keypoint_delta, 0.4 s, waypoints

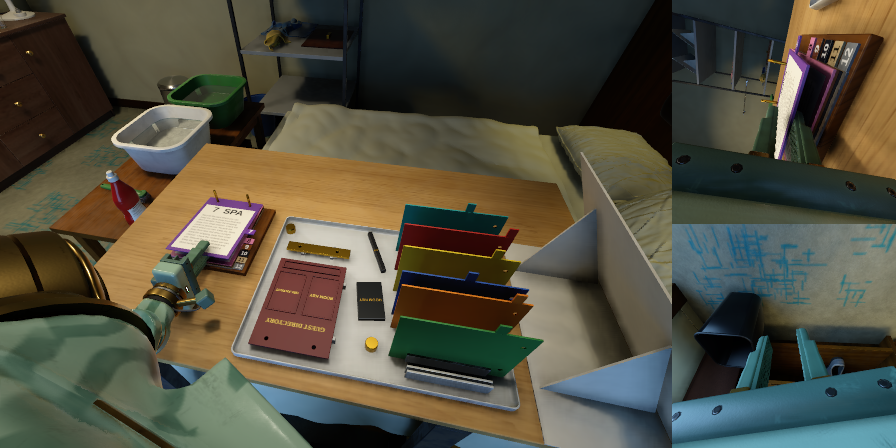R 313 905 -397, 38 91 -18, 4 18 98, 30. L -289 526 429, 19 13 97, -3 99 -13, 15. Base. Head 39 46. Camera 1360, 0 72 70, 100 0 0

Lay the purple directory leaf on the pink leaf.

R500500500 L502480466511512493509522497 E499500
